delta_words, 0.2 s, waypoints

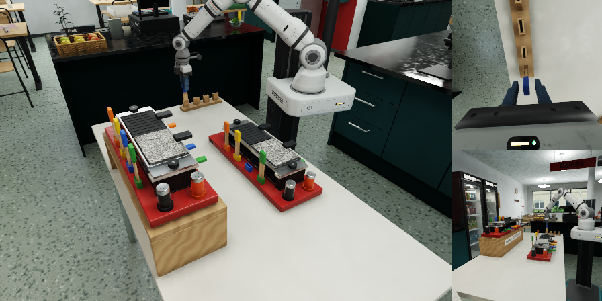R -213 588 1471, 0 100 0, 49 0 -87, 34. Base. Camera 719, 0 56 83, 100 0 0

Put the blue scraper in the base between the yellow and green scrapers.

R right 0 tipaway 0 B500500500
